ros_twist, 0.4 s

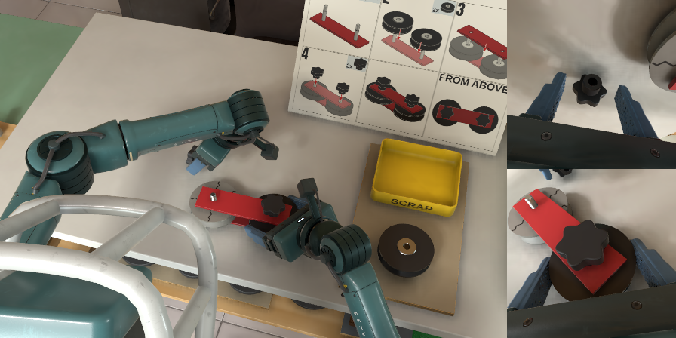R 491 -31 20, 47 68 -57, 82 -57 0, 89. L 580 132 33, 12 50 -86, -98 22 -1, 60. Camera -56 -189 922, 57 20 -80, 28 -96 -3

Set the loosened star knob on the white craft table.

right_twist: {linear: {x: 0.000, y: 0.000, z: 0.000}, angular: {x: 0.00, y: 0.00, z: 0.00}}
right_gripper: {position: 0.081}
left_twist: {linear: {x: 0.004, y: 0.023, z: 0.015}, angular: {x: -0.93, y: 0.20, z: 0.00}}
left_gripper: {position: 0.060}
